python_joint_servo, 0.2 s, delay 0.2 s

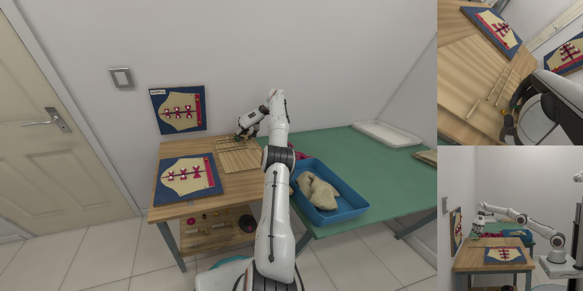R joints 28 59 24 -10 131 -161, 727 -210 37, 17 -1 -99, 2 100 0, 10, tips 24 45 154, 25 90 156, 9 62 105, -14 57 94, -30 56 85. Torso joints 271. Base. Head -14 37. Camera 27 135 553, 78 -19 -60, -24 -97 0
arm.servo_j([0.491, 1.024, 0.426, -0.169, 2.286, -2.806])
arm.gripper.move(0.010)
arm.move_thumb(0.024, 0.045, 0.154)
arm.move_index(0.025, 0.090, 0.156)
arm.move_middle(0.009, 0.062, 0.105)
arm.move_ring(-0.014, 0.057, 0.094)
arm.move_little(-0.030, 0.056, 0.085)
torso.move(0.271)
base.move(0.000, 0.000, 0.000)
head.move(-0.238, 0.638)

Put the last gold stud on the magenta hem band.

arm.servo_j([0.484, 0.986, 0.520, -0.133, 2.218, -2.796])
arm.move_little(-0.031, 0.056, 0.084)
